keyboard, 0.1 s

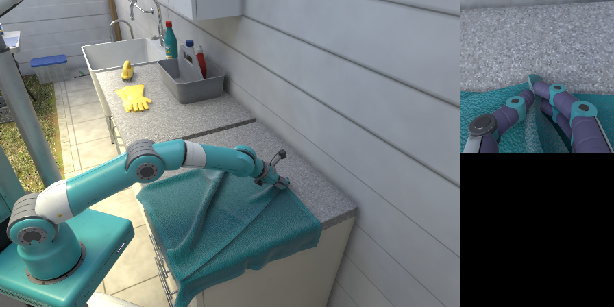R 173 682 791, 62 67 41, 51 5 -86, 0, tips 0 -9 123, 10 3 124, -10 6 124. Camera 1578, 0 58 81, 100 0 0

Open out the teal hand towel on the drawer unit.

> r9 s2 k1 l1
